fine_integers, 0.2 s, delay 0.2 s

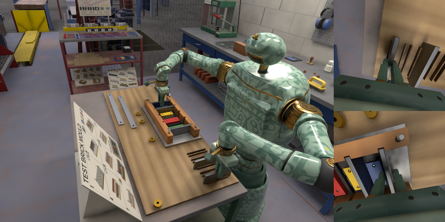R 449 -345 925, 0 -1 -100, 0 -100 1, 24. L 423 213 911, 0 1 -100, -2 -100 0, 10. Base. Camera 870 644 1564, -36 -76 -54, -92 39 5
44931,-34473,92542,31346,-50,-32,2376,42274,21295,91136,-31365,260,60,977,0,0,0

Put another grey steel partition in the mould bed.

45054,-34358,93432,31360,14,-10,1877,42327,21391,92136,-31375,257,70,677,-5,17,1
